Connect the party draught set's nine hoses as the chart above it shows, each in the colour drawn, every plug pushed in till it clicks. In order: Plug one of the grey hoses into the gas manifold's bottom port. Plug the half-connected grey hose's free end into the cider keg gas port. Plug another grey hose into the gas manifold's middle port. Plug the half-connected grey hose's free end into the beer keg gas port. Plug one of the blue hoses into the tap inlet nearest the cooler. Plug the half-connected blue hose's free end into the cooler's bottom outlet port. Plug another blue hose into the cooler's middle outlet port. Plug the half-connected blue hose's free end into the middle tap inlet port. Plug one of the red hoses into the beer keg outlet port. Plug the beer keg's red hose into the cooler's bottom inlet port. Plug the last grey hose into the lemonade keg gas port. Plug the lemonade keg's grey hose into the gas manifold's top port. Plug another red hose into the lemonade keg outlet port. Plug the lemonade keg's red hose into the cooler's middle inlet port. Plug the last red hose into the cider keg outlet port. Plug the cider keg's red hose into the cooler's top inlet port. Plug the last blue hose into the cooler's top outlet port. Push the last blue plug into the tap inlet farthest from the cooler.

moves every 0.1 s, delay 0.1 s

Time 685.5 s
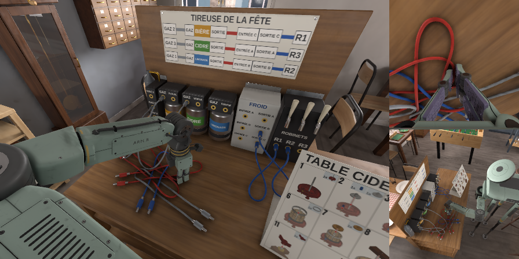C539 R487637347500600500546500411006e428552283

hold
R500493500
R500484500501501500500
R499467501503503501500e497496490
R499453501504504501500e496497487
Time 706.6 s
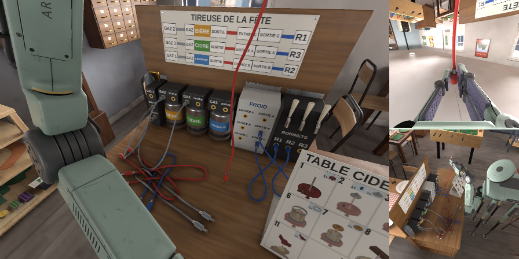C539 R525472337588497548452500588015e437559301

R481558511493487510500e477521476
R480558511492486510500e478521475
R479556512491486510500e481516475
R475552516488483513500e484500472
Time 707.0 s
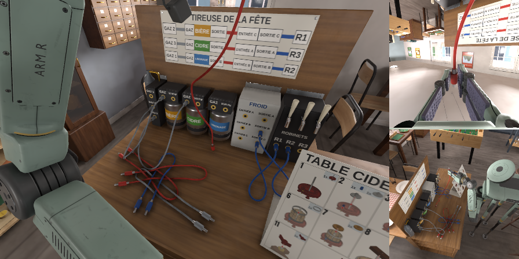C539 R517496341576513563436500577015e428568291

R471548521485480515500e487486470
R468544524482477515500e492474472
R466543526479476514500e497468476
R465543528477476513500e502465482
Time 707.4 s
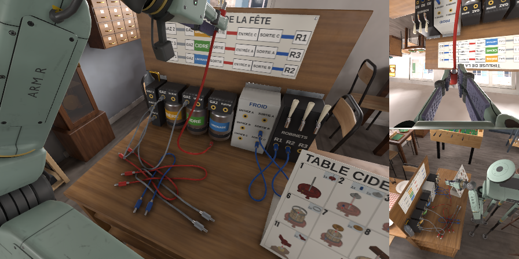C539 R505515350551541576417501556015e424560280

R466542528477476511500e507465489
R470536525480478509500e508471495
R475530521483482506500e509476500
R480525517486486504500
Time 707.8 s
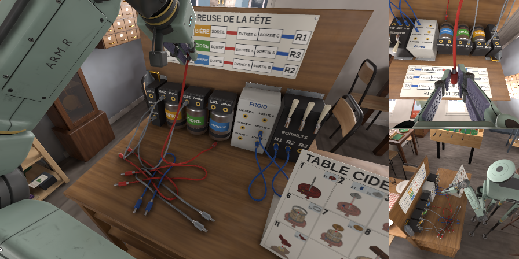C539 R492532361520569570404500527015e427549277

R483525517486487503500
R480531522486489502500
R476540528485491502500e507501515
R471554537483496502500e507510523
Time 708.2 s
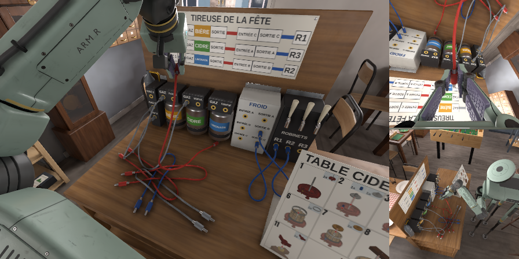C539 R485542368507581559401500511015e429546280

R470561545482501502500e510517532
R473564548483508502500e513519536
R478560547485514503500e518516537
R484552542489518503500e520517536
